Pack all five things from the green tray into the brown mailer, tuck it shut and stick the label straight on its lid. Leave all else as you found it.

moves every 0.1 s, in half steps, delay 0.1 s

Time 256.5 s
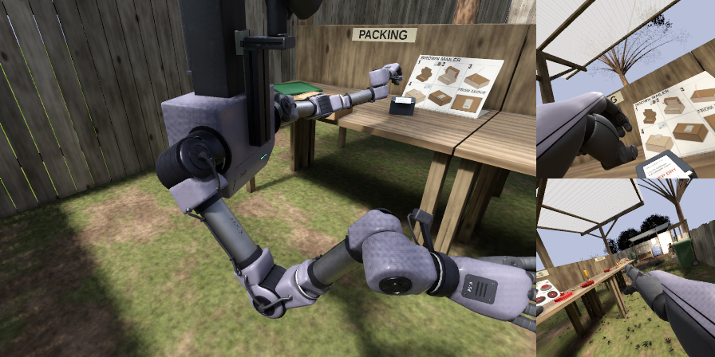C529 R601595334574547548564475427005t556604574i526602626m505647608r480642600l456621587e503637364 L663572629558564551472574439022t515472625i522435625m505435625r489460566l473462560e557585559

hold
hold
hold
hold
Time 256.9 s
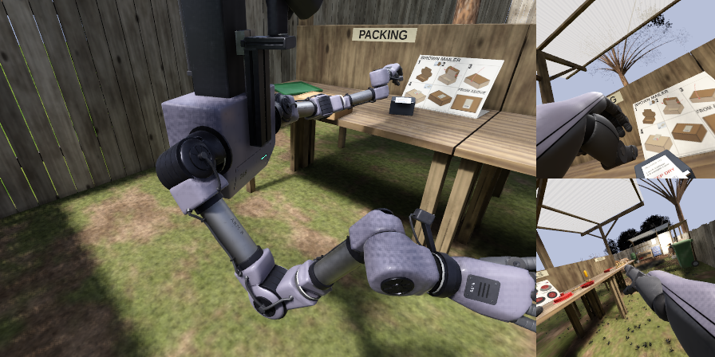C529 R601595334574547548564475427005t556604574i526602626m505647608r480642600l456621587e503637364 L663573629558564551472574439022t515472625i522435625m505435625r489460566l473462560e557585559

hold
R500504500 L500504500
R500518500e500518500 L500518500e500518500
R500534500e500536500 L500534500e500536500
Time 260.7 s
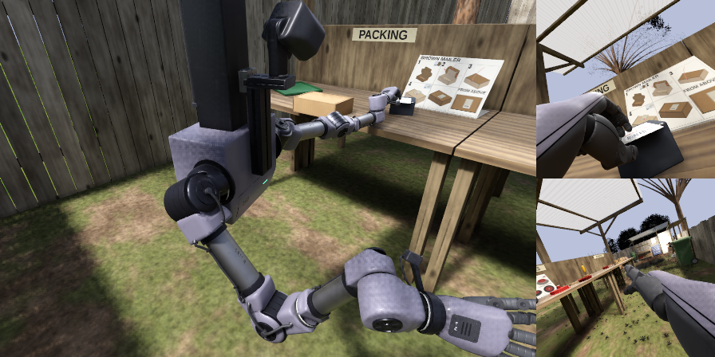C529 R601616334574547548564475427005t556604574i526602626m505647608r480642600l456621587e503658364 L669601634562561549473575440022t515472625i522435625m505435625r489460566l473462560e571601546

Lt500494499i500504500m500504500
Lt500495500m500504500
Lt500497500i500504500m500504500
Lt500497500i500504500m500504500
Lt500496500i500504500m500504500
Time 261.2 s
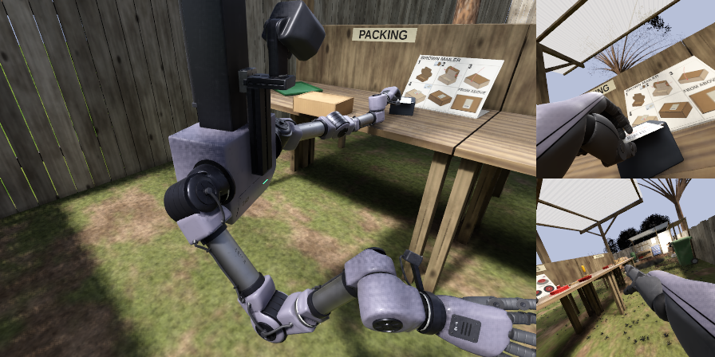C529 R601616334574547548564475427005t556604574i526602626m505647608r480642600l456621587e503658364 L669601634562561549473575440011t515466624i522440625m505440625r489460566l473462560e571601546

Li500504500m500499500
Lt500495500i500504500m500499500
Lt500500499i500504500
Lt500501500i500505500
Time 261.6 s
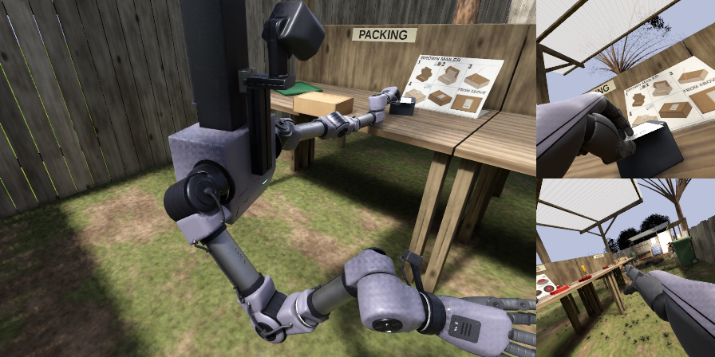C529 R601616334574547548564475427005t556604574i526602626m505647608r480642600l456621587e503658363 L669601634562561549473575440007t515464625i521445625m505440626r489460566l473462560e571601546

Lt500498500i500501500m500501500
Lt501486496i500503498m500506497r500500498l500500498
Lt503475490i499507496m500510495r500500497
Lt503476490i499510495m500511494r500500497l500500497
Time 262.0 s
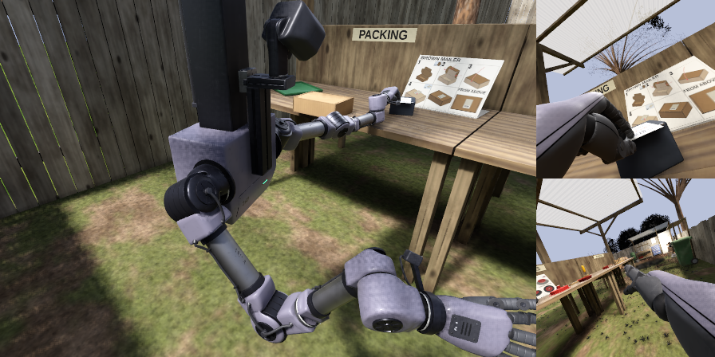C529 R601616334574547548564475427005t556604574i526602626m505647608r480642600l456621587e503658363 L669600634562561549473576440003t515461624i521446625m505440625r489460565l473462559e571601546

L498494499t502483493i499512495m500512495r500500497
L494484492t502484493i499513494r500500497l500500498
L493474486t502483493i499514494r500500497l500500498
L492468482t502482492i499514494r500500497l500500498
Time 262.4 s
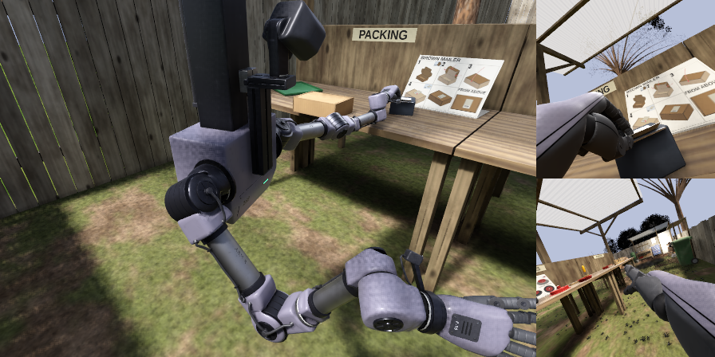C529 R601616334574547548564475427005t556604574i526602626m505647608r480642600l456621587e503658364 L669597634563561549474576440000t515456622i521446624m505445623r489460561l473462556e569605548

L493460483t501488495i499512495m500504498r500499497l500500498
L494448482i499511495m500503498r500499497l500499498
L494444482l500499498
L491442479m500504498r500499498l500499498
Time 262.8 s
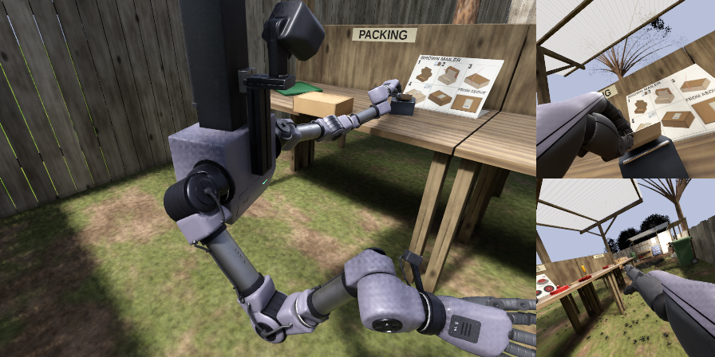C529 R601616334574547548564475427005t556604574i526602626m505647608r480642600l456621587e503658363 L667588630562561549473576440000t515456622i521447624m505445624r488459557l473462553e566605551

L488440474
L486432467
L486434467t502489495r500499500l500499499
L488444471
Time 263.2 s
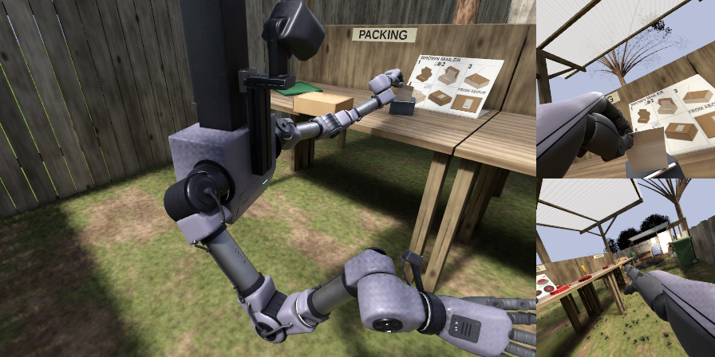C529 R601616334574547548564475427005t556604574i526602626m505647608r480642600l456621587e503658364 L665574624562561549473575440000t515456622i521447624m505444624r488458556l473461552e565603553

L493466481
L497486492
hold
hold
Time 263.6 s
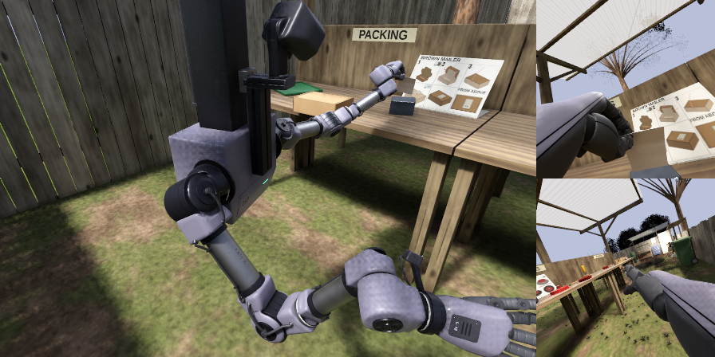C529 R601616334574547548564475427005t556604574i526602626m505647608r480642600l456621587e503658364 L663568621562561549473575440000t515457622i521447624m505445623r488457556l472460551e565602553

hold
L510498479503504497500
L521498455504508495500
L531498431505512494500
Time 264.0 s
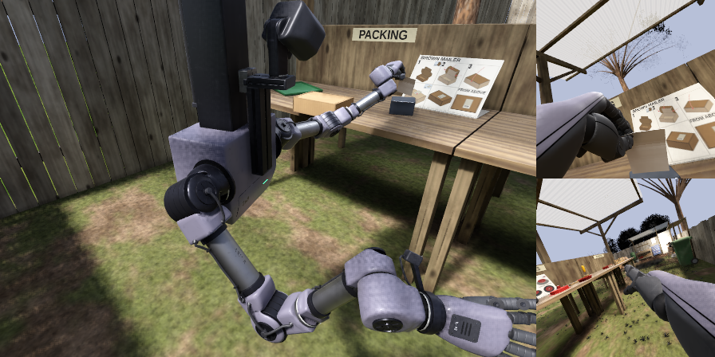C529 R601616334574547548564475427005t556604574i526602626m505647608r480642600l456621587e503658364 L665568618564560549473576441000t515457622i521447624m505445623r488457556l472460551e564604553

L537498415508516491500
L539498407509516489500
L537498405508516491500t502487495i499512495l500499500
L536500401508518491500t502489496m500504499
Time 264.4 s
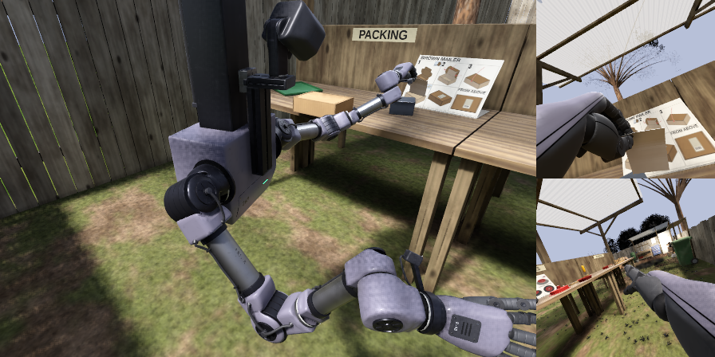C529 R601616334574547548564475427005t556604574i526602626m505647608r480642600l456621587e503658364 L672567599572553545473581449000t515457622i521447624m505445623r488457556l472460551e565609551

L531500400505518491500
L524502402504518490500t502487495m500504498
L521504399505518488500t502488495i499511495
L517508398504520490500t502487495i499512495
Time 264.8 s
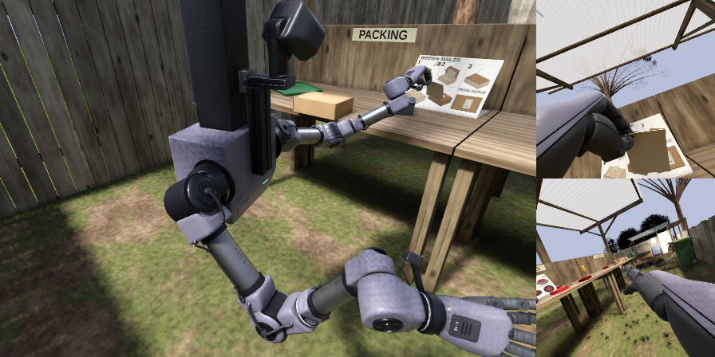C529 R601616334574547548564475427005t556604574i526602626m505647608r480642600l456621587e503658364 L678567577581545537473585456000t515457622i521447624m505445624r488457556l472459551e567616547

L511506399502520489500t502484493i499513494m500505497
L504506400502520489500t502487495i499512495m500504498
L501508398501520490500t502484494i499513494m500505498
L496510398501520490500t503482492i499515493m500506497
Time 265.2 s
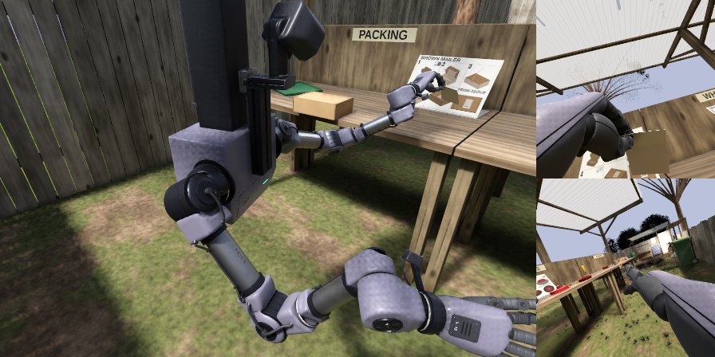C529 R601616334574547548564475427005t556604574i526602626m505647608r480642600l456621587e503658364 L680568555589538525474588461000t515457622i521447625m505445624r488457556l472459551e567623543

L490510401499520489500t503481491m500507496
L486510403498520487500t503480491i499517492m500508496
L485508407498520487500
L488506429499516492500
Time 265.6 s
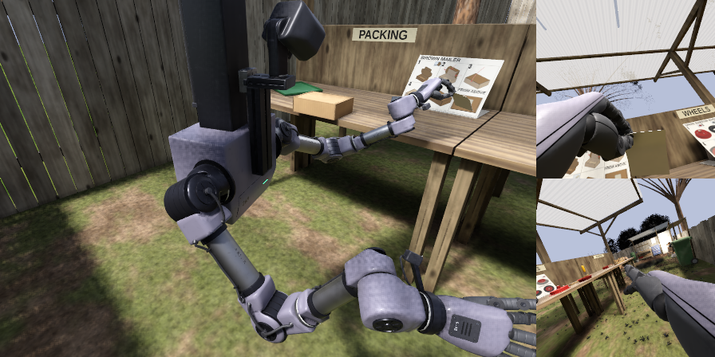C529 R601616334574547548564475427005t556604574i526602626m505647608r480642600l456621587e503658364 L678570533595530512476590464000t515456623i521447625m505445624r488457556l472459551e566630538

L489504451500512494500t503483493i499515493m500506498
L495502475t503486494i499514493m500505498r500500499
Lt502488495i499513494m500504498
L502498501500502500500
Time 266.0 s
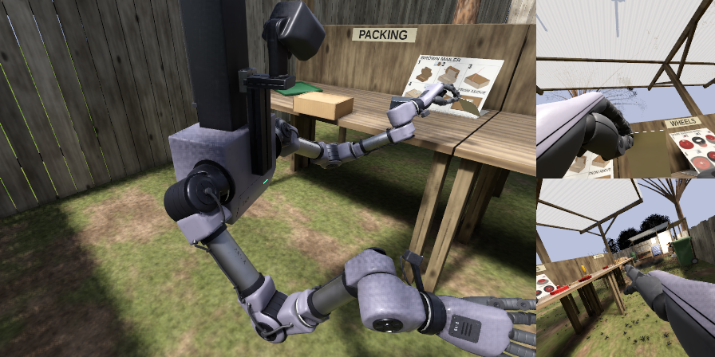C529 R601616334574547548564475427005t556604574i526602626m505647608r480642600l456621587e503658364 L676570523596526505477591465000t515457623i521448624m505445624r488457556l472459551e566633536

hold
hold
B499501501
B491504506
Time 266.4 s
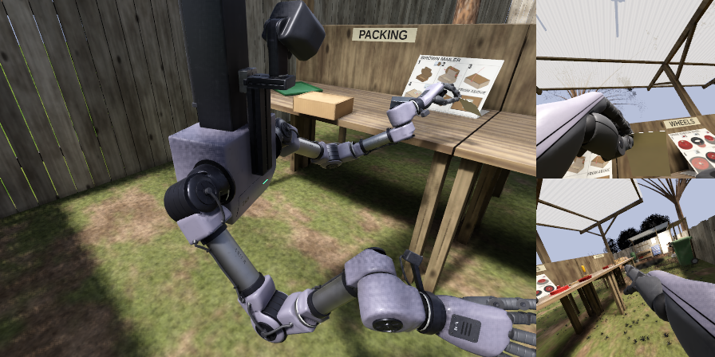C529 R601616334574547548564475427005t556604574i526602626m505647608r480642600l456621587e503658364 L676570524596526505477591465000t515457623i521448624m505445624r488457555l472459551e566632537

B478509516
L495502506 B463515527
B453519534
B452520535
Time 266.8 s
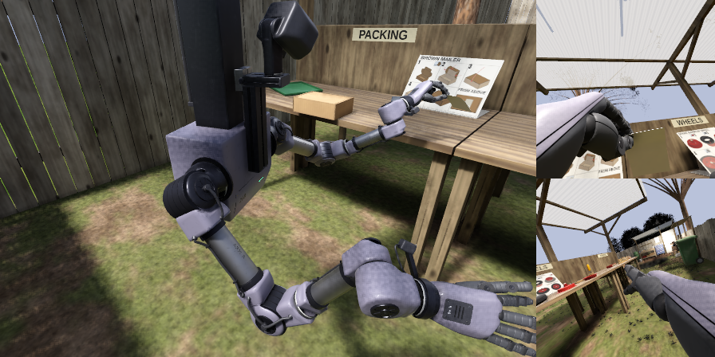C529 R600615349571547552568475431005t556604574i526602626m505647608r480642600l456621587e499658377 L664570543596526510479591464000t515457623i521448624m505445624r488457555l472459551e549632554

B457519532
B468514524
B484507512
B492504507
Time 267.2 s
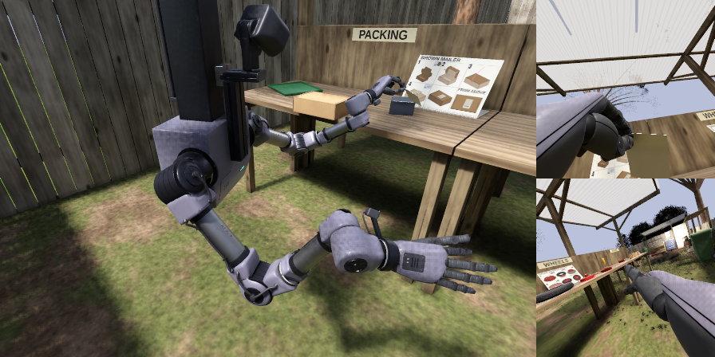C529 R594616376566547558573475437005t556604574i526602626m505647608r480642600l456621587e494658391 L641570574595526518482591463000t515457623i521448624m505445624r488457555l472459551e530632571

B486509512
B472517522
B460524531
B454527535
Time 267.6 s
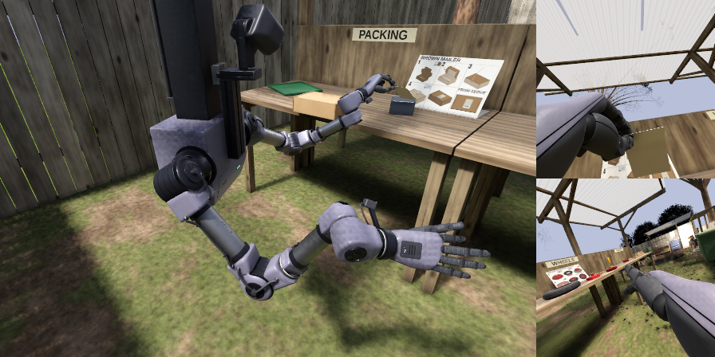C529 R594615387564547561576474440005t556604574i526602626m505647608r480642600l456621587e490658402 L632570587594526522484591461000t515457623i521448624m505445624r488457555l472459551e517633584

B457525533
B467520526
B481512516
B491505507
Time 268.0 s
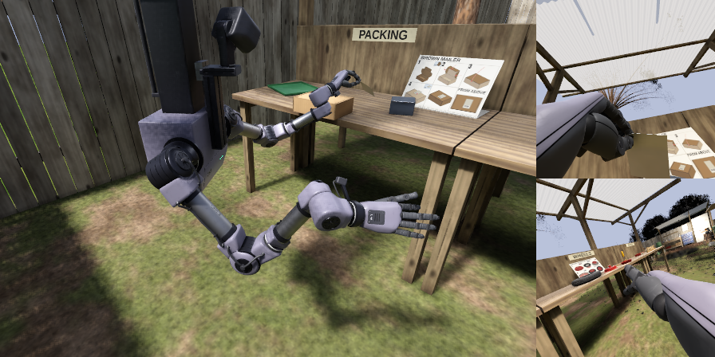C529 R585616416558547567581475447005t556604574i526602626m505647608r480642600l456621587e483658418 L605570620591527531487591460000t515457623i521448624m505445624r488457555l472459551e495632602

B489508510
B478518521
B467528531
B460533536
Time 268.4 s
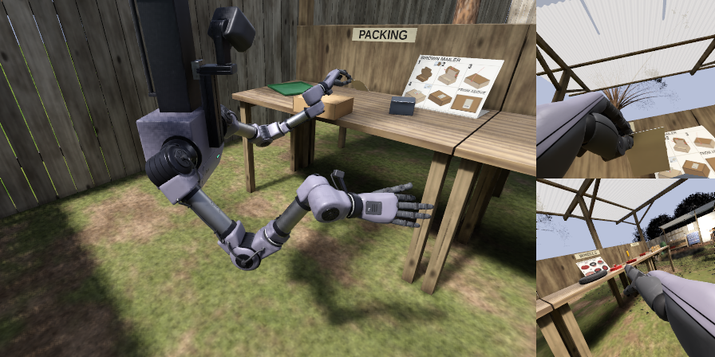C529 R584615427555547569583474451005t556604574i526602626m505647608r480642600l456621587e480658429 L595570631590526535489591459000t515457623i521448624m505445624r488457555l472459551e482633613

B460532535
B467526529
B480516518
Lt503488496i499514494m500503499
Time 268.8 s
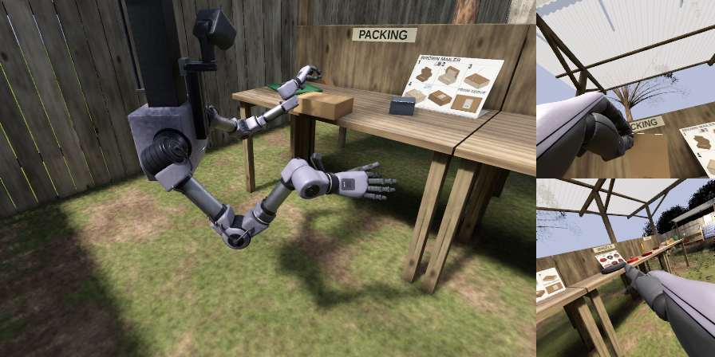C529 R573616460548547574588475459005t556604574i526602626m505647608r480642600l456621587e472658447 L564570664586526543493591459000t515457623i521448624m505445624r488457555l472459551e458632631

hold
hold
Lt503487495m500504498
hold
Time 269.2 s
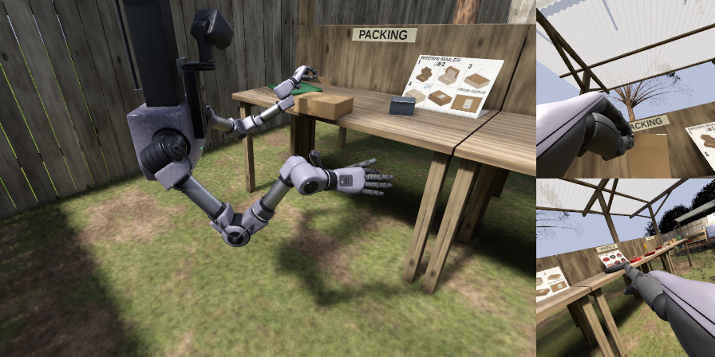C529 R575615459548547574588475460005t556604574i526602626m505647608r480642600l456621587e473658447 L565570663586526544493591459000t515457623i521448625m505444625r488457555l472459551e459632630

hold
hold
hold
hold
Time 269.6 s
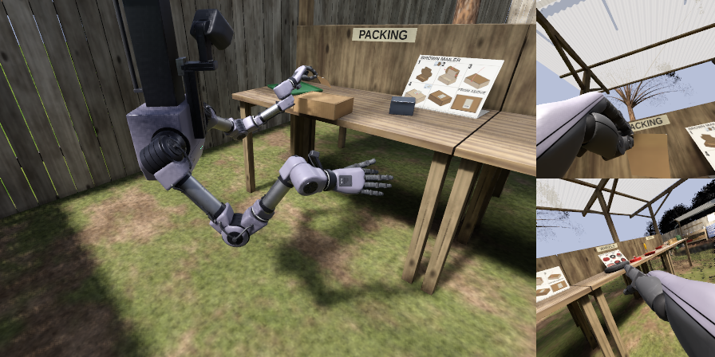C529 R574616460548547574588475460005t556604574i526602626m505647608r480642600l456621587e473658447 L564570664586526544493591459000t515457623i521448625m505445624r488457555l472459551e458632630

hold
L501508502493496499500
L504514500484494499500
L508520498479492497500
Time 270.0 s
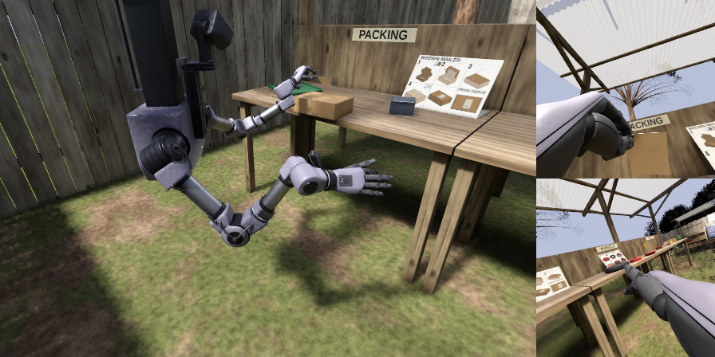C529 R574616460548547575588475460005t556604574i526602626m505647608r480642600l456621587e473658447 L564571664585528544494589455000t515457623i521448625m505445624r488457555l472459551e460634628

L509522500477490497500
L507520501479490497500
L505516502483492497500
hold
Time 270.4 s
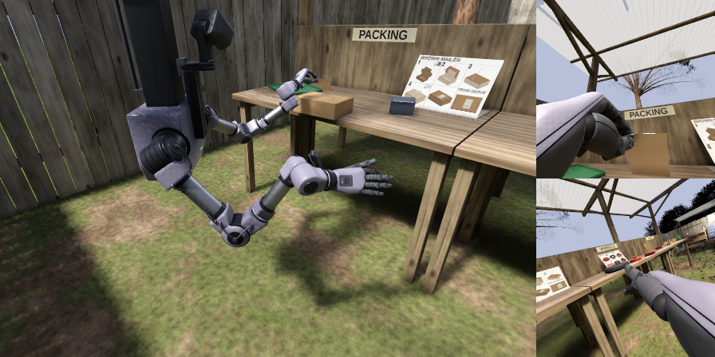C529 R574616460548547574588475460005t556604574i526602626m505647608r480642600l456621587e473658447 L566576664583533545499581442000t515457623i521448625m505445624r488457555l472459551e466636622

L500502500498498501500
L500500500
hold
L500502500
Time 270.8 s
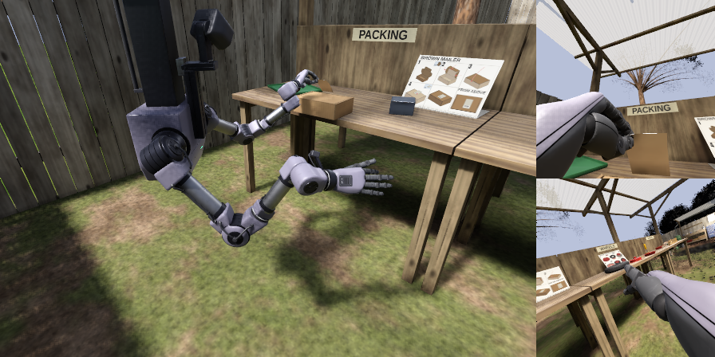C529 R574616460548547574588475460005t556604574i526602626m505647608r480642600l456621587e473658447 L566577664582534545500580440000t515457623i521448625m505445624r488457555l472459551e467637622

L499514498
L497526497503502501500
L491530491
L487532486
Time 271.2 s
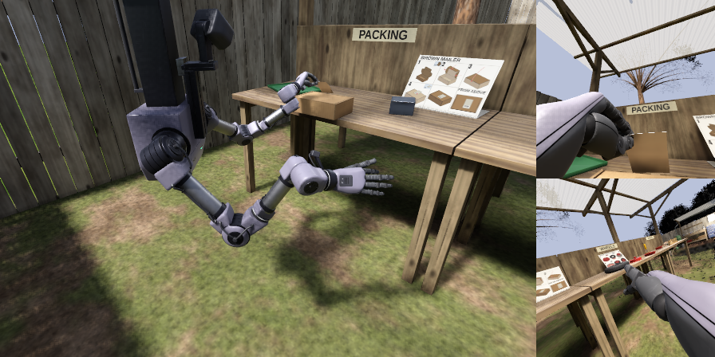C529 R574616460548547575588475460005t556604574i526602626m505647608r480642600l456621587e473658447 L565581663583534545499581441000t515457623i521448625m505445624r488457555l472459551e463638623

L486530484
L488530488
L491530489
L493528490
